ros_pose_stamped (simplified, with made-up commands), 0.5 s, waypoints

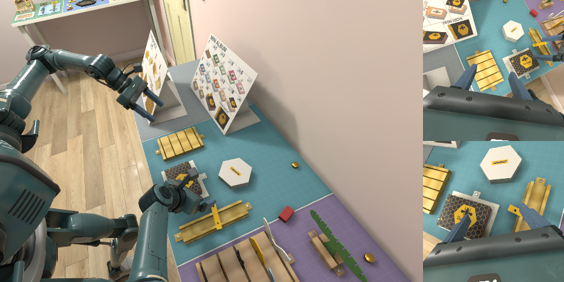R 491 -76 68, 53 33 -78, 50 -87 -3, 107. L 464 212 198, 52 -38 -77, -59 -81 0, 70. Base. Camera 434 -433 711, 22 62 -75, 91 -40 -7
right_pose: {position: {x: 0.4914, y: -0.0765, z: 0.0677}, orientation: {x: -0.914, y: -0.237, z: -0.313, w: 0.098}}
right_gripper: {position: 0.1072}
left_pose: {position: {x: 0.4645, y: 0.2116, z: 0.1983}, orientation: {x: 0.893, y: -0.292, z: 0.325, w: 0.108}}
left_gripper: {position: 0.0703}
base: {forward: 0.0000, left: 0.0000, turn_left: 0.000}

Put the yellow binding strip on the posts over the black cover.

right_pose: {position: {x: 0.5017, y: -0.1336, z: 0.0672}, orientation: {x: -0.951, y: 0.047, z: -0.305, w: -0.011}}
left_pose: {position: {x: 0.4645, y: 0.2118, z: 0.1980}, orientation: {x: 0.893, y: -0.292, z: 0.325, w: 0.108}}
base: {forward: -0.0001, left: 0.0000, turn_left: 0.000}
